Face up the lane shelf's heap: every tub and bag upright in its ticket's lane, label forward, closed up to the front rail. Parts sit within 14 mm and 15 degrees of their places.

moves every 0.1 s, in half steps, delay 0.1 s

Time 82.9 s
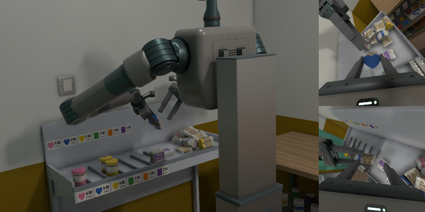C510 R503602737448581474546552572094e624543744 L486605722538566565535554424061e409564609

R609552584559504450500 L409514398446446473500
R610554587560504448500 L403514390445440472500
R612552588559506446500e484482509 L402514387445436475500
R611546585556506446500 L400514387446432478500
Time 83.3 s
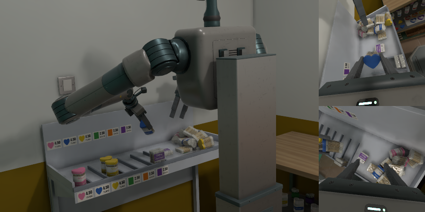C510 R520610751471596504557514581094e625539745 L472607707531578555563526427061e403560598

R595536572548504453500 L402514387447430480500
R576528557538504464500 L400514387449428481500e475466434
R547518535524502477500 L401512385450426484500e476464435
L400512387452424488500e478462436
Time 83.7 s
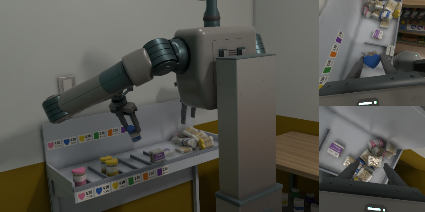C510 R535616763495596529558479579094e623538745 L456610689522589541588499453061e399555586

L401510385455422491500
L401510385455422496500
L401510385457420499500
L400510387460420503500
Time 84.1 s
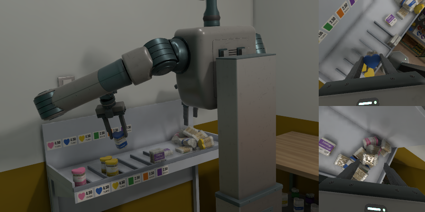C510 R537617764498595532557475578094e622538746 L440612671513596525599487496061e396549576

R501498498 L400510387462420507500
L404508391466422509500
L419506406470432509500
L438504425477446508500
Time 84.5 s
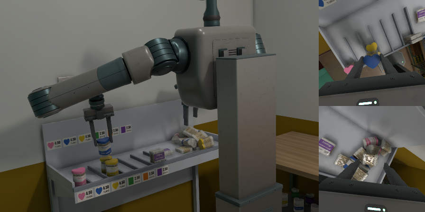C510 R537617764498595532557475578094e622538746 L424614654503600508591494541061e395545566

L462502452485466506500
hold
L494498490
hold
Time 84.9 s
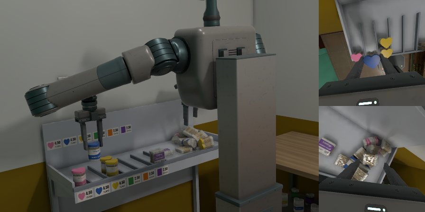C510 R536617764498595532557475578094e622538746 L418614646500600500581500559061e395544564

hold
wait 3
R503498499 L502498501
hold
hold
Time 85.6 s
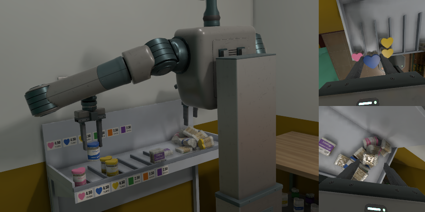C510 R537617764498595532557475578094e622538746 L418614646500600500581500559061e395544564

R503500499
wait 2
R502514496500498500500 L502518496500504500500
R502532496 L503542495498506499500
R502556501500496500500 L504574493e507526504
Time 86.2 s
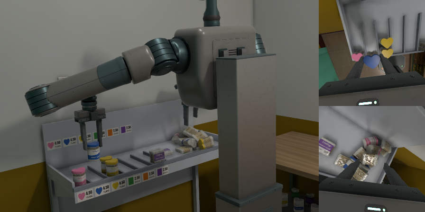C510 R537618764498595532557475578094e622539745 L418615646500600500582500558061e395545564

R500572509 L504594493499504502500e510534507
R500574513 L503596495
R499566518502498501500 L505588496
R500550513 L507568492
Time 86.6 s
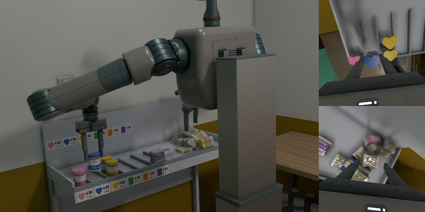C510 R537629765498595532556475579094e621545744 L418630645499600499583501556061e397551564

R501536510502500501497 L507548490
R502520505 L508530489
R501508503500500500497 L507516490
hold
